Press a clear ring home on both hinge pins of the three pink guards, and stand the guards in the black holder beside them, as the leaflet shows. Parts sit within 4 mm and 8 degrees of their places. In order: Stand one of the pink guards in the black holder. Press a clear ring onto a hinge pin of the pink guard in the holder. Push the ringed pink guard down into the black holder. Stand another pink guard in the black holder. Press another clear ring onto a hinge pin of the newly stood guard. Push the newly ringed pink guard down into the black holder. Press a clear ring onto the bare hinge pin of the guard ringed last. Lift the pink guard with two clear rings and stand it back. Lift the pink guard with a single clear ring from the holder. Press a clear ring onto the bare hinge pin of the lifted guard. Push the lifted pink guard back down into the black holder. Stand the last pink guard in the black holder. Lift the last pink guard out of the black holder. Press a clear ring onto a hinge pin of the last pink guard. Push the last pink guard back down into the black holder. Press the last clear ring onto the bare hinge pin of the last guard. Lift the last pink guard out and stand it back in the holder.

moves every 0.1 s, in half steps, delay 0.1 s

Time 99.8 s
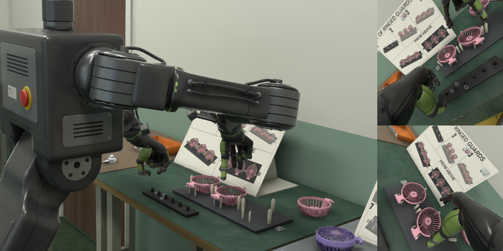C512 R534605609500600500541499591096t515488623i523606624m506606626r490540566l479539559e546541512 L481615624500600500420500440011t518472606i518435608m507457574r490460566l478461559e408536657

R501546497498502501500 L509536495500498500500
R501558497e491526509 L511544494e528524494
R502552499500500500500 L508542493
R501544497 L504534495
R498532496 L500526496
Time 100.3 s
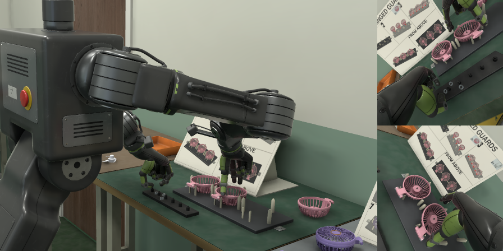C512 R535617609500600499541501591096t515488623i523606624m506606626r490540566l479539559e544546514 L483626624500600500420500440011t518472606i518435608m507457574r490460566l478461559e413541656

R498516496 L500514496
hold
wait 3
Rt500507502i500492502m500495500
Ri500491501 L499500498501498502500
Rt500507501i500492501 L499504498
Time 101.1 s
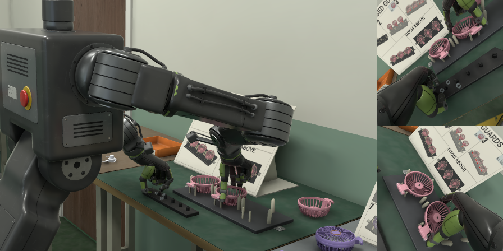C512 R535621608500600500541500591096t515489623i523604624m506605626r490540566l479539559e543549514 L483628623500600500420500440011t518472606i518435608m507457574r490460566l478461559e414544656

Rt500504500i500496500m500496500 L501506497
Rt500499500i500501500m500496500 L499506498
Rm500496499 L499504498
Rm500496499 L499498498
Rt500501500i500497500m501500500
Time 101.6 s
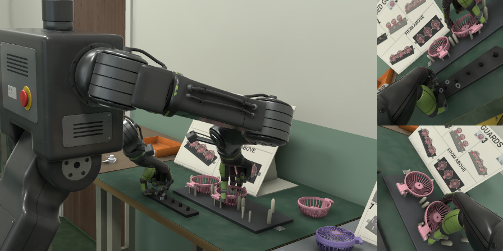C512 R535621608500600500541500591090t515493624i524599625m506598625r490540566l479539559e543549514 L483630624500600500421500439011t518472606i518435607m507457574r490460566l478461559e415545655

Rt500504501i500496501m500500501r500500498l500500498
Rt500505501i500496501m500499501r500500497
Rl500500497
Ri500497500r500500497 Li500499500
Rt500509502i500494501m500496500r500501498
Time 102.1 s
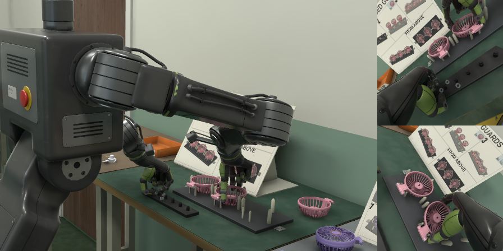C512 R535621608500600500541500591087t515495625i524596626m506597626r490540563l479539557e543549514 L483630624499600500421500439011t518472606i518435608m507457574r490460566l478461559e415545655

Rt500524502i499487500m500489499r500501498l500501498 L499496498i499499500
Rt501538500i499481500m500482498r500501498 L499494498
Rt502538500i499481500r500500497l501501498 L499494498502500499500
Rt502537499i499480501m500481499r500500497l500501498
Rl500501498
Rr499501498l500501498
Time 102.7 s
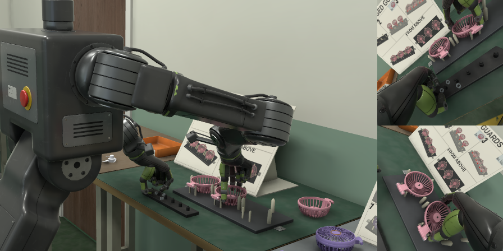C512 R535621608500600500541500591082t515498625i524595625m506595625r490541560l479541554e543549514 L483629624500600501421500439011t518472606i517434608m507457574r490460566l478461559e414545655

hold
L500498496i500501500
Ri498479500m500481498r500501499l500500499 L499498494498502501500
hold
hold
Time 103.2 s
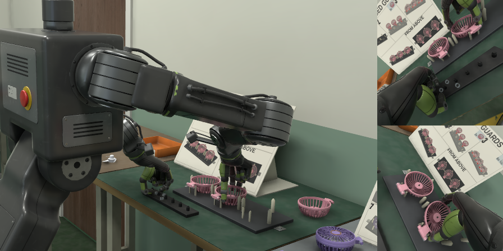C512 R535621608500600500541500591082t515498625i524594625m506595625r490542557l478542552e543549514 L483629623499600500420499440011t518472606i517435608m507457574r490460566l478461559e414545655

hold
Lt500495500i501505500
hold
Li501505500
Lt500498500i500505500
Lt500499500i500505500
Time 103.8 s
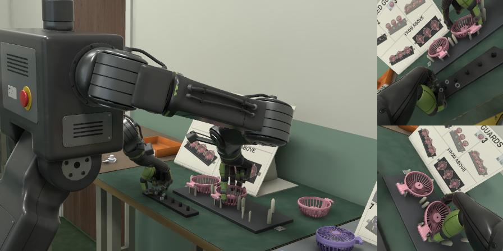C512 R535621608500600500541500591082t515498625i524594625m506595625r490542557l478542551e543549514 L483629623499600500420499440004t518467606i518440608m507457574r490460566l478461559e414544655

Lt500498500i501505500
Lt500497500i501505500
Lt500497500i501505500
Lt500500499i500502499
Lt500497498i500503497m500500498r500500498l500499498
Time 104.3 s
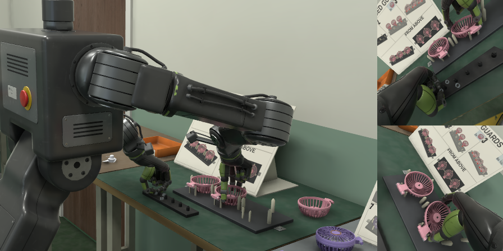C512 R535621608500600500541500591082t515498625i524594625m506595625r490542557l478542551e543549514 L483629623499600500420499440000t518465607i519445609m507457574r490460566l478461559e414544655

Lm500500497r500500497l501500497
Lt501495498i501505498m500500497
Li501506498m500500497r500500497l501499498
Lt500494498i501506497m500500497r500500497l500500498
Lt500494497i501506496m500500497l500500498
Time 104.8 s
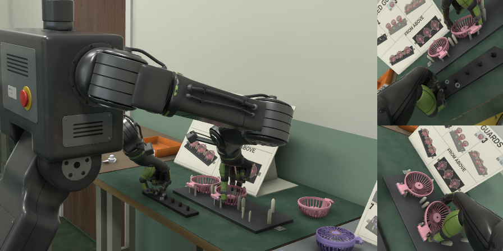C512 R535621608500600500541500591081t515498625i524594625m506595625r490542557l478542551e543549514 L483629623499600500420499440000t518465606i519445608m507456571r490460563l479461557e414544655

R499486498 L499496498m500500497r500500497l500500498
R499460498 L499486498
R501434497 L501474497m500500497r500499497l501499498
R504418495504502498500 L501462497499500498500
R515412494509504495500e515458481 L507452496495496498500m500500497l500499498
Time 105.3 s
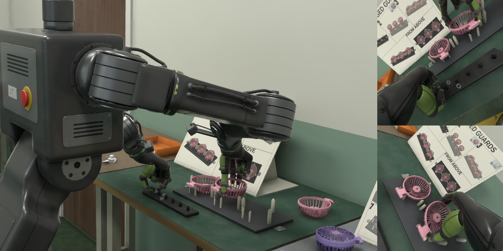C512 R535613609500600500541500591081t515498625i524594625m506595625r490542557l478542551e545546513 L483626623499600500420499440000t518466606i519446608m507456567r490459559l479460554e414543656

R530410493519508492500e516462466 L519442497484490500500r499499498
R543416491527512490500 L538440498470482500500
R548426488528514489500 L554444496454474500500m500499498l500499499
R544438490526512488500 L567448493445468500500
R535450493522510490500 L571450493441466500500e521476500
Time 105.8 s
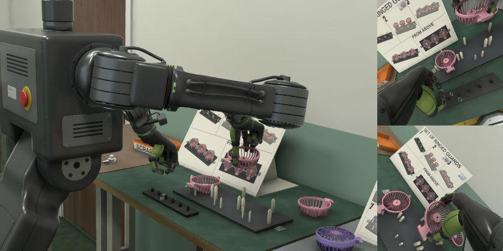C512 R544591608508598517548481586081t515498625i524594625m506595625r490542557l478542551e548538503 L491613622502598478429486431000t518466607i519446608m507456564r490458556l478459551e412536657

R522466495517508493500 L571452493438464499500
R512484496 L571452493437464498500
R501494497 L570454492437464498500
L568456491438464499500
L567456489438464499500
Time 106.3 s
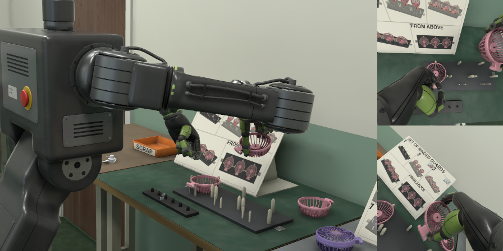C512 R550584607514595528551468580081t515498625i524594625m506595625r490542557l478542551e549539498 L511599618518570431451445432000t518466606i519446608m507455562r490458556l478458551e418534657

R499498498 L568458486438464499500
L566464478443466499500
L558476469452472499500
L546486459462478498500
L533498455474484498500e526518488
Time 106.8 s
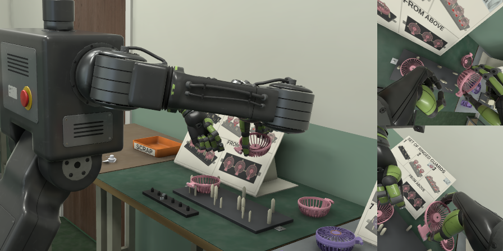C512 R550584607514595528551469580081t515498625i524594625m506595625r490542557l478542551e549539498 L530588613542527413469415458000t518466606i519446608m507455562r490458556l478458551e425542654

L520502462487492500500
L507500480496496500500
hold
hold
hold
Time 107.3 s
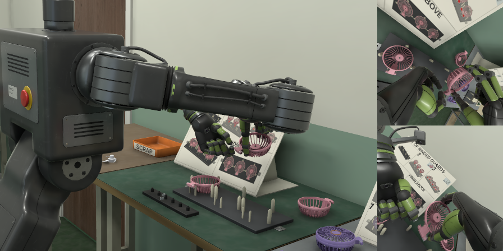C512 R550584607514595528551468580081t515498625i524594625m506595625r490542557l478542551e549539498 L536587605549515414471410467000t518466606i519446608m507455562r490458556l478458551e429544652

hold
L502498495503500501500
L506496490505500502500
Rt502536499i498480500m500482499r500501499 L505496488507500501500
L501496490505500502500
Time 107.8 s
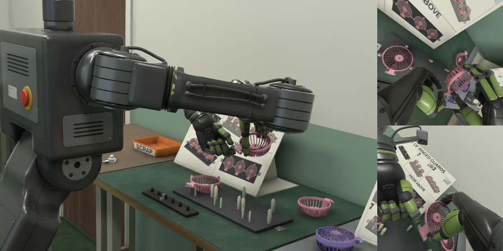C512 R550584607514595528551469580081t515498625i524594625m506595625r490542557l478542551e549539498 L536587605549517415472410466000t518466606i519446608m507455562r490458556l478458551e430543652

hold
hold
hold
L498500496
L499500494498502501500
L500500491498504501500
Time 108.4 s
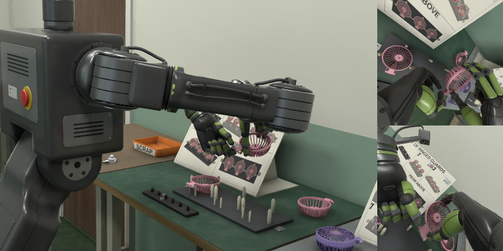C512 R550584607514595528551468580081t516498625i524594625m506594625r490543556l478542551e549539498 L537587604549519415472411464000t518466606i519446608m507455562r490458556l478458551e432542652

L502498492
L503498494
L502500492
hold
hold
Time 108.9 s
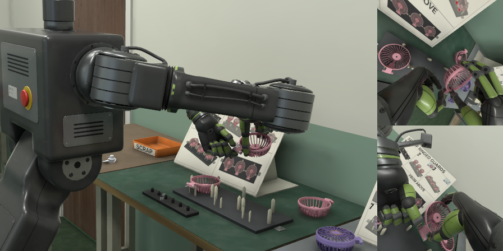C512 R550584607514595528551468580081t515497625i524593625m506594625r490543556l478542551e549539498 L537588602548519414472411465000t518466606i519446608m507455562r490458556l478458551e433543651

L498498496
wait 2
L501500493499496498500t501492496i502509494r500499500
L504500486498490496500t501491496
L505502484495488496500
L505500484495490496500
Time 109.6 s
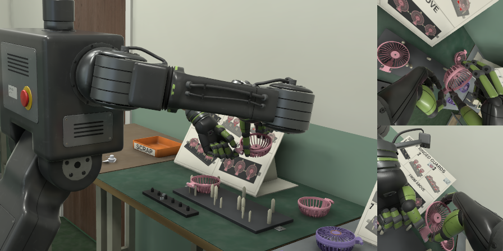C512 R550584607515595528551469580081t512497625i524593625m506594625r490543556l478542551e549539498 L538588601552517416473411464000t518466606i519446608m507455562r490457556l478458551e433542651

Rt508536500i498482500 L505502484499494494500
L506500481503496489500
Rt512536500 L506500481506500485500
Rt515536500 L506500481509502484500
L504500482509502488500
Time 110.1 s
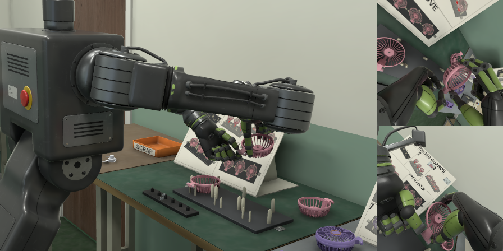C512 R550584606515595528550469580081t507497624i524592625m507595625r490543556l478542551e549538498 L540589599557514419466414462000t518466606i519445608m507455562r490457556l478458551e433543651

Rt518537500i497483500m499482499 L504498482504502495500e516492496
L504500482494500510500
Rt520538500 L504500482485498522500
Rt521538500i497484500 L502498483479496529500
Rt523538500 L502498483480496527500
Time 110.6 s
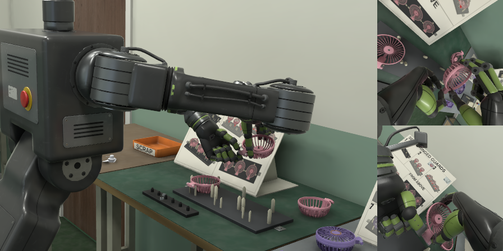C512 R551584606515595527550469581081t507496624i523591626m506594626r490543556l478542551e549539497 L541589597557514419473411465000t518466606i519445608m507455562r490457556l478458551e435542651

L503500485495500507500
L503500485508504489500
Rt523538500m499484499 L500500484509504486500
hold
Rt524539499i497485500
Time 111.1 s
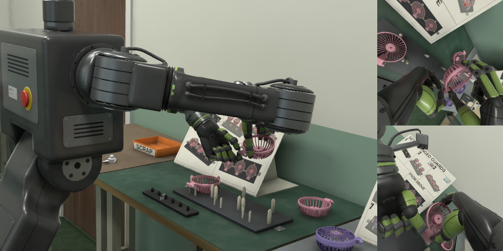C512 R551584606515595527550469581081t509496624i523591626m505593626r490543556l478542551e549539497 L540589597558514420474410466000t518466606i519445607m507455562r490457556l478458551e435542650

hold
L503500485
L501498488
L496498493
L492496498500502500500
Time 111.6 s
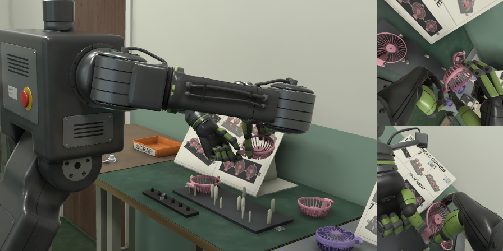C512 R551584606515595527550469581081t513495624i521591625m504593626r490543556l478542551e549539497 L540589598558514419474410466000t518466606i519445607m507455562r490457556l478458551e435542651

L491496500
L492498502t500491497r500499499
L492498502
Rt511538499m501486499 L492498502
Rt507537499i499483500 L492498502
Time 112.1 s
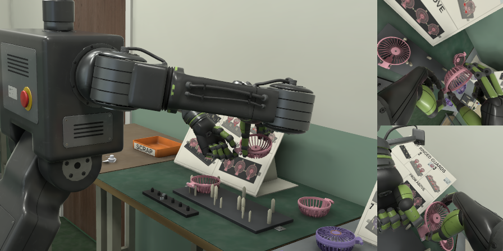C512 R550584606515595528550469581081t522496625i521592625m504592626r490543556l478542551e549539497 L538588601557514419473410466000t518466606i519446607m507455562r490457556l478458551e432542652

Rt504537500 L493500499
Rt501537500 L493500499
Rt499537500m502486499 L493500499
Rt497536500i500482501 L496500500
Rt496536500
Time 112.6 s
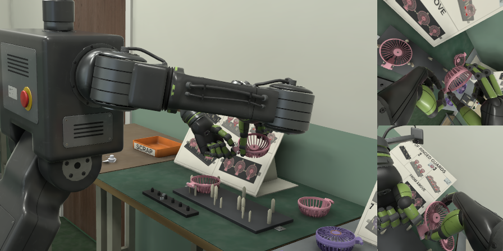C512 R550584607515595528550468580080t525497625i521593625m504592626r490543556l478542551e549539498 L537588602557514419473410466000t518466607i519446608m507455562r490457556l478458551e430542652

Rt495536499
Rt495536499
Rt494536499i499481500m502484498
R502498495 L492500502t500493496i501507496
R504512478492496502500t494536499i500481500 L477496521t500497499i500502499e483494507
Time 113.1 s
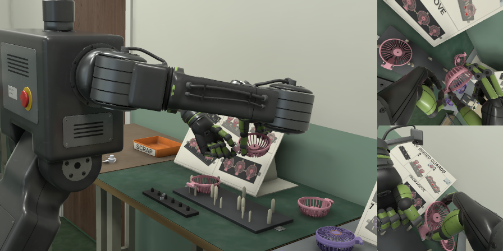C512 R549584607514595528551468580081t521498625i522593626m505594626r490543556l478542551e549539498 L537588602557514419473410466000t518466607i519446608m507455562r490457556l478458551e430543652

R508532455484494504500 L463492545504504500500t500501500i500499500
R507546437477492508500 L451486556517514498500t499512501i498485502m500500502r500501502l500501501
R506556431473490510500e503484464 L443488554530524497500t500509502m500501507r500502506l501502505
R508558434473488510500 L440488548545534494500t500505500m500501509r500502504l500501504
R506558444473488508500 L439492539553542492500m499501508r500503504l500501503
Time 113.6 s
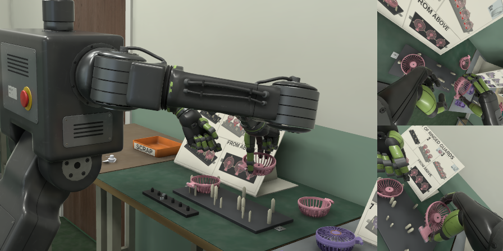C512 R551593595509599514547483586081t515498625i524593626m507595626r490543556l478542551e550537491 L527586613549523416469415458010t518471607i518438608m507456565r490458558l478459552e420540655

R503552464474490507500 L439492538555544493500m499500505r500502504l501502503
R501544486479492507500 L438492536558546494500l501502503
R500526496487496505500 L438492536558546494500m500500502
L438494533558546494500r500500502l500500502e463470504
L437494530558546494500e458472502
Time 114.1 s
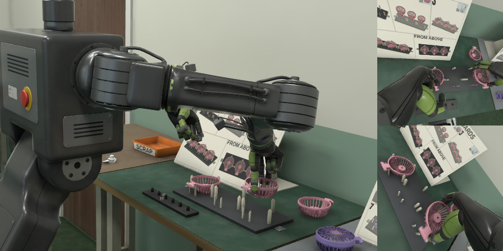C512 R552607586502600494541505591081t514498625i524593626m507595626r490543556l478542551e550537492 L507587626516568428439449439011t518472607i518434608m506457574r490461564l479462558e409532658

L436492528558546494500r500499501e453478501
L437494530558546494500r500499501l500499501e449484498
Rt502535499m500481498 L437496530555544493500e445488495
L437498527553542494500
L443498524549540494500
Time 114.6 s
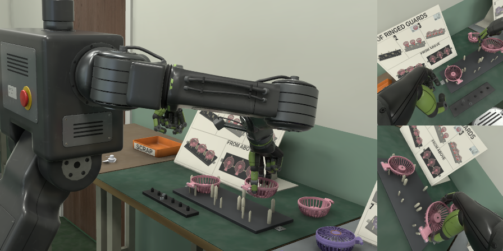C512 R552606586502600494541505591081t514498625i524593626m507595626r490543556l478542551e550536492 L489587636500596471413485452011t518472607i518434608m506457574r490460566l479461560e395527657

L453498518541532496500
L464498513532524496500
L480498504517514498500
L493500499
hold
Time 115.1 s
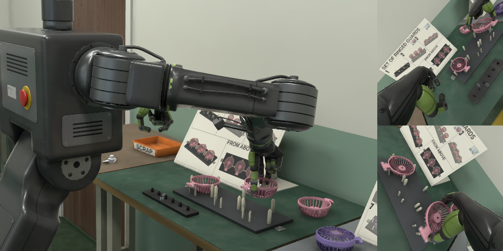C512 R552606586502600494541505591081t515498625i524593626m507594626r490543556l478542551e550536492 L480587642500600500404500471011t518472607i518434608m506457574r490460566l479461560e383527655

Rt503536499i498482500
R499500498
R496520497499502494500
R496540497498504488500
R496546497
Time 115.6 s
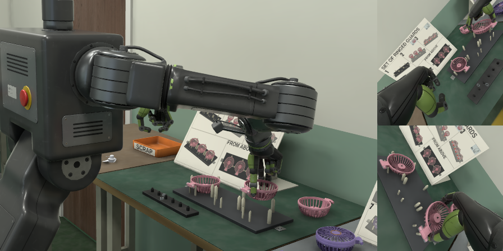C512 R552610586505600493542504591081t516498625i524593625m506594626r490543556l478542551e549537493 L480587642500600499404499471011t518472607i518434608m506457574r490460566l479461560e383527655

R499540498
R499526498502500499500
hold
hold
hold
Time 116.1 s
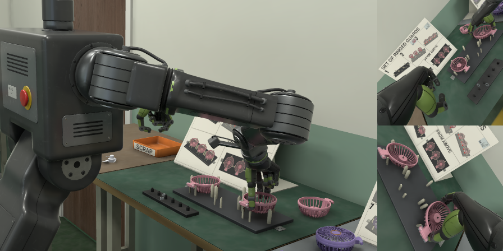C512 R552617586507600493543503590081t516498625i524593625m506594626r490543556l478542551e548543494 L480587642499600499404499471011t518472607i518434608m506457574r490460566l479461560e383527655

hold
R501502497499500498500e501494506
R501506497497498499500
R501508497
R499510498t500535499
R499510498
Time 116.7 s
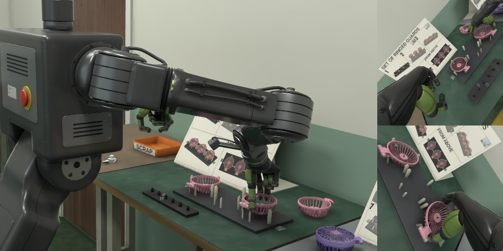C512 R552618586508599492542504591081t516498625i524593625m506594626r490543556l478542551e548542495 L480587642499600499404499471011t518472607i518434608m506457574r490460566l479461560e383527655

R499510498
R499510498
R499510498
R498510496
R499498498t503536500m500482499
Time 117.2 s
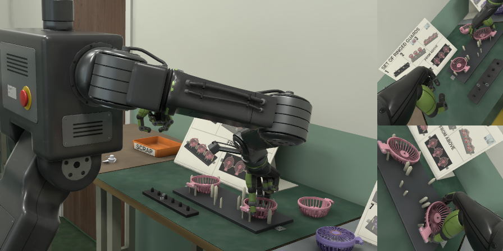C512 R552621586508599492542504591081t514497625i524592625m506594626r490543556l478542551e548544496 L480587642500600499404499471011t518472607i518434608m506457574r490460566l479461560e383527655

R500496496
hold
hold
Rt504536499m500482498
hold
